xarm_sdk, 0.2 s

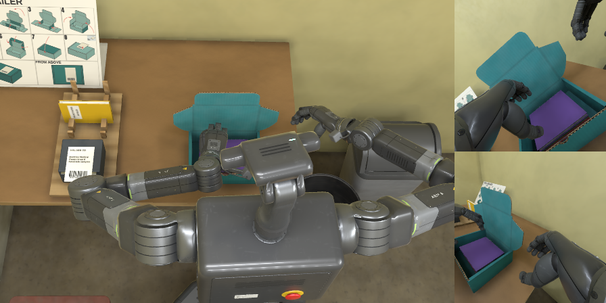R 439 -181 958, 4 55 -84, 92 32 25, 45, tips 15 16 125, 21 76 126, 4 75 126, -13 76 122, -28 79 109. L 405 55 929, 34 -7 -94, -92 16 -35, 72, tips 15 -3 125, 21 -91 125, 4 -91 125, -13 -91 122, -27 -90 109. Base. Camera -437 170 2420, 48 -8 -87, -7 -100 5
right.set_servo_cartesian([439.5, -181.1, 958.0, 163.6, -29.4, 117.3])
right.set_gripper_position(394)
right.move_thumb(15.0, 15.7, 124.7)
right.move_index(21.0, 75.6, 125.6)
right.move_middle(4.0, 74.9, 125.9)
right.move_ring(-12.6, 76.3, 121.9)
right.move_little(-27.6, 78.8, 109.3)
left.set_servo_cartesian([405.1, 55.3, 928.7, -159.4, -0.6, -100.3])
left.set_gripper_position(640)
left.move_thumb(14.7, -3.4, 124.7)
left.move_index(20.6, -90.8, 125.2)
left.move_middle(3.5, -90.6, 125.3)
left.move_ring(-12.8, -91.2, 121.7)
left.move_little(-27.1, -90.3, 108.8)
base.move(0.0, 0.0, 0.0)

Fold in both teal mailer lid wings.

right.set_servo_cartesian([448.1, -184.3, 957.5, 162.4, -38.0, 106.0])
right.set_gripper_position(345)
right.move_thumb(15.0, 19.2, 124.2)
right.move_index(21.0, 73.7, 125.1)
right.move_middle(4.0, 74.4, 124.9)
right.move_ring(-12.6, 75.8, 121.9)
right.move_little(-27.7, 77.3, 109.4)
left.set_servo_cartesian([408.1, 54.2, 928.5, -152.7, -0.4, -103.1])
left.move_thumb(14.8, -3.2, 124.7)
left.move_index(20.5, -91.1, 125.2)
left.move_middle(3.6, -90.9, 125.3)
left.move_ring(-12.7, -91.7, 121.7)
left.move_little(-27.5, -92.9, 108.3)
base.move(-0.2, 0.1, 0.0)
